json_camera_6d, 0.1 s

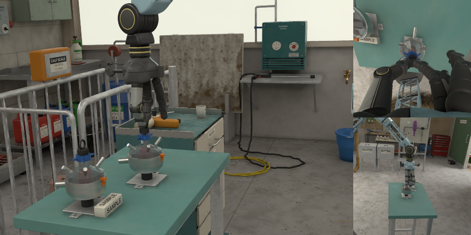R -92 7 1261, 4 98 22, 27 -22 94, 0, tips 0 -11 175, 30 94 176, 0 6 177, -30 95 176. Camera 1302, -4 -97 -22
{"arm": {"position": [-0.092, 0.007, 1.261], "rotation": [-0.962, -0.025, 0.271, 0.269, -0.218, 0.938], "gripper": 0.000, "thumb": [0.000, -0.011, 0.175], "index": [0.030, 0.094, 0.176], "middle": [0.000, 0.006, 0.177], "ring": [-0.030, 0.095, 0.176]}}

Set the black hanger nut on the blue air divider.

{"arm": {"position": [-0.092, 0.006, 1.261], "rotation": [-0.747, -0.120, 0.654, 0.664, -0.194, 0.723], "gripper": 0.000, "thumb": [0.000, -0.005, 0.172], "index": [0.030, 0.095, 0.176], "middle": [0.000, -0.001, 0.173], "ring": [-0.030, 0.095, 0.176]}}
